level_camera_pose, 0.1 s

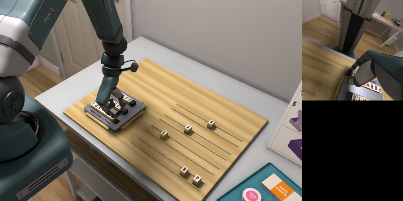R -123 732 738, 37 93 -4, -75 27 -61, 10, tips 15 28 125, 16 62 126, 7 44 69. Base. Camera 1627, -1 68 74, 100 1 0
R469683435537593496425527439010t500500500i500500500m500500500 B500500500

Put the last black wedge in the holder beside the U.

R467686436535594501429527435000t500504499i500495499m500500501
